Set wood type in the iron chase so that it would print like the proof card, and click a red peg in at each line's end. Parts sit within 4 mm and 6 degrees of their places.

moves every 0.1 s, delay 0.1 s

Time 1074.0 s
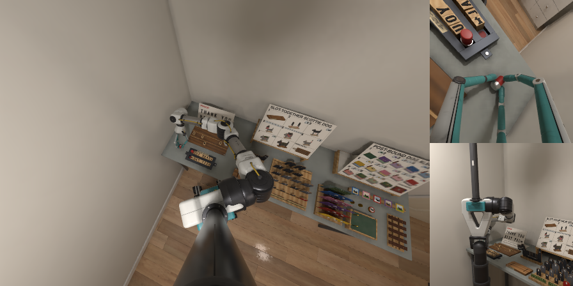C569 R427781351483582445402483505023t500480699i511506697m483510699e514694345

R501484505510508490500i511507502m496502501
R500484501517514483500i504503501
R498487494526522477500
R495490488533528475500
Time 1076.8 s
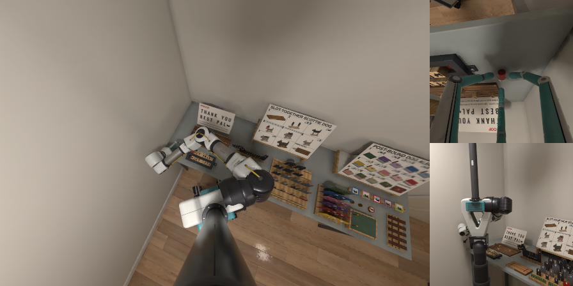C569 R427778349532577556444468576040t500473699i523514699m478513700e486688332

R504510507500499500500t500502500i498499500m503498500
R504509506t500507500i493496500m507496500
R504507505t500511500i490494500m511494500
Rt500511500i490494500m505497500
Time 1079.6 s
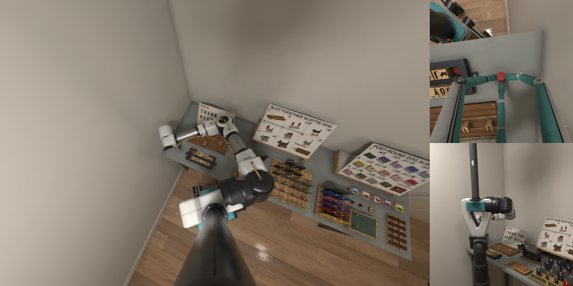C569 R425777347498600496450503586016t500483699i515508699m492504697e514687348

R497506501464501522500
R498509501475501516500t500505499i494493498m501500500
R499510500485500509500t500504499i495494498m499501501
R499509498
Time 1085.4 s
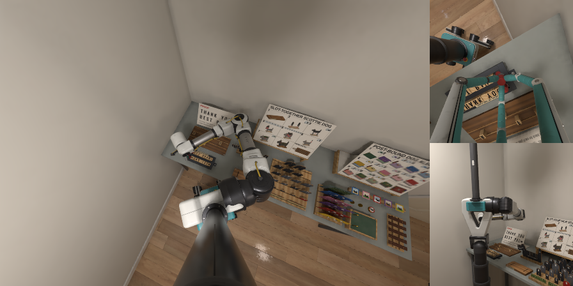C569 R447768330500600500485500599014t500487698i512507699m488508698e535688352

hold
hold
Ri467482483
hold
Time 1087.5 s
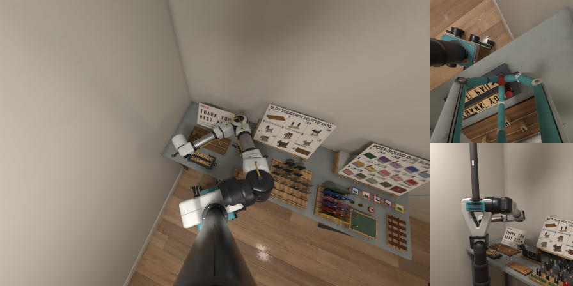C569 R448773329500600500487500599014t500487698i511508699m488508698e536690351

R502502498
R501503498
R500505498i468480482m532480483
R500506499
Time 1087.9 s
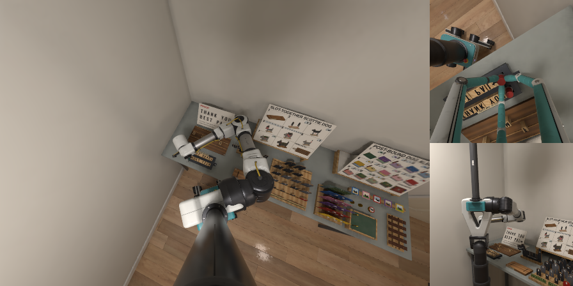C569 R448774329500600500487500599014t500487698i511508699m488508698e536691351

R499507499
R499508498
R499509498
R499510498
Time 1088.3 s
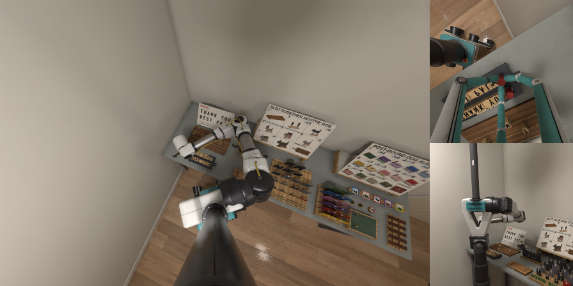C569 R448776329500600500487500599014t500487697i511507698m487507698e536692351

R499511497
R499511497t500521492i469480483m533481483
Rt500523491i469481484m532481484
hold
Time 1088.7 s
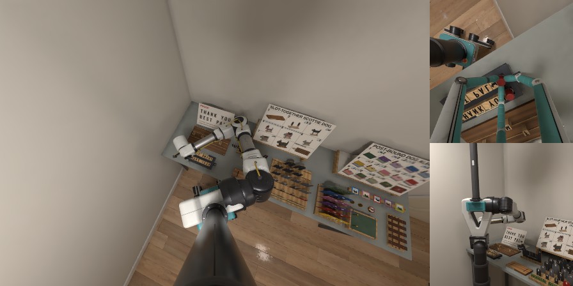C569 R448777329500600500487500599014t500487697i510507698m487507698e535693351

hold
R499502498500500500500
R499498498
hold
hold
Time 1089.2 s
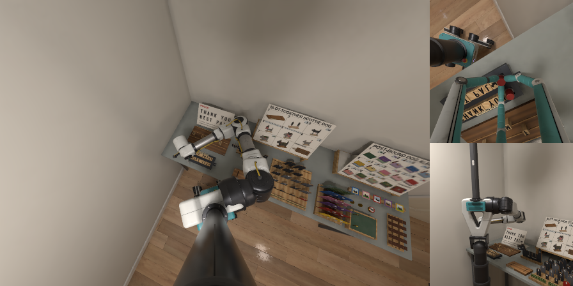C569 R448777329500600500487500599014t500487697i510507698m487507698e535693350

hold
R498498498
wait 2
Rt500512496i483490493m517490494
R498499498t500501500i500500501m500500501
Rt500499500i501500500m499500500
Rt500498500i501500500m499501500
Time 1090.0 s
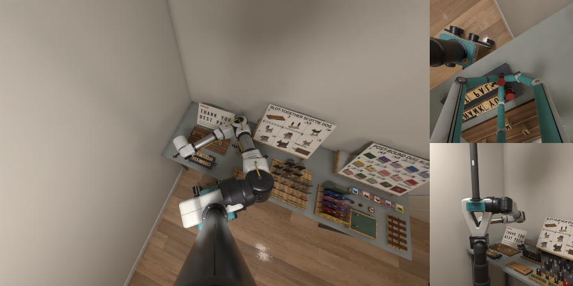C569 R448777329500600500487500599016t500486698i511508699m486508699e536693350

Ri502500499m499500499
R499497499t500501499i499499499m502499499
R500485499t500495500i505503500m497502499e502490505
R501469501t500487501i512507501m491506500
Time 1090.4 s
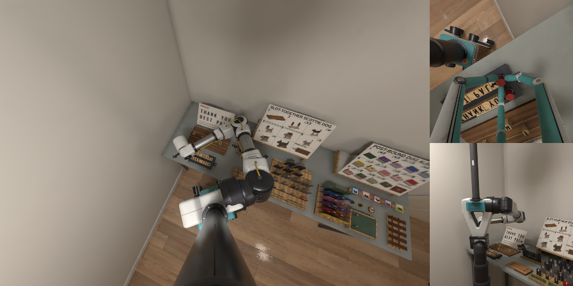C569 R448777329500600500487500599020t500485697i512508698m483509699e536693350

R505451505t500485502i514507501m487508500
R510442511m492505501
R519446522t500496501i505502500
R528459532
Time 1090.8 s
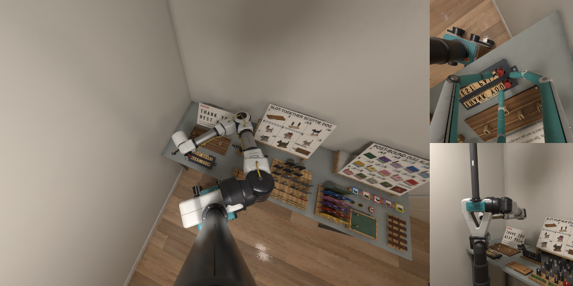C569 R450762331500600500487500599049t500470699i526515699m472516699e538686353

R537475544t500499500e546476505
R543488550e551481501
R539497547e546485499
R532503537e536493497
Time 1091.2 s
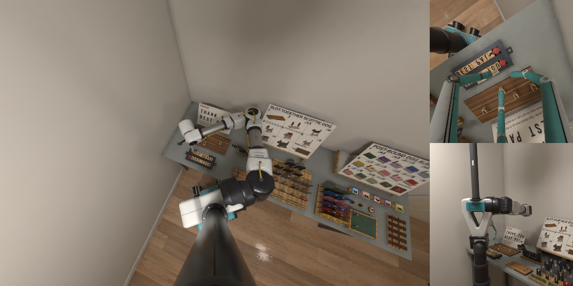C569 R462754345500600500487500599050t500469699i527516699m473516699e551678355

R519503523
hold
hold
hold
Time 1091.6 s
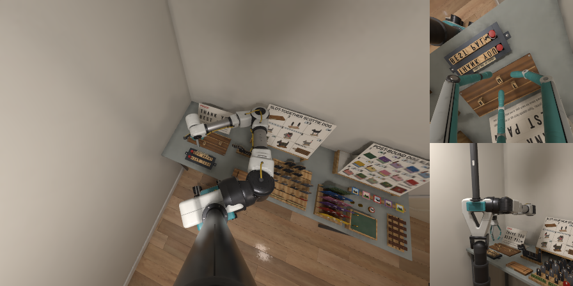C569 R468755353500600500487500599050t500469699i527516699m473516699e559676354

hold
hold
hold
hold
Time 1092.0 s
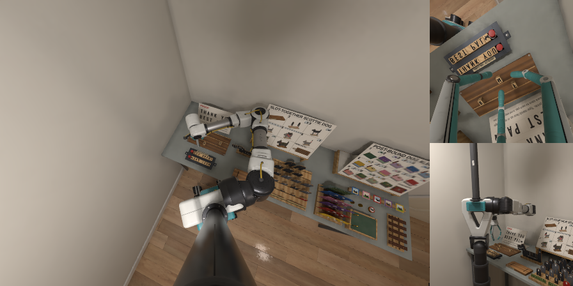C569 R468755353500600500487500599050t500469699i527516699m473516699e559676354

hold
hold
hold
hold
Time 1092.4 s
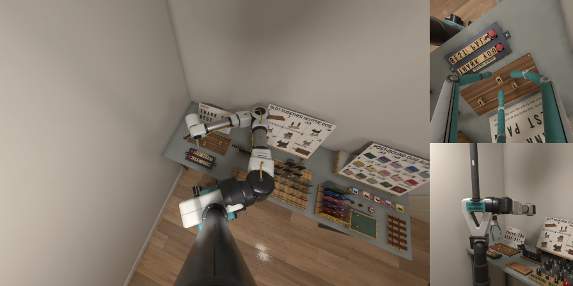C569 R468755353500600500487500599050t500469699i527516699m473516699e559676354

done
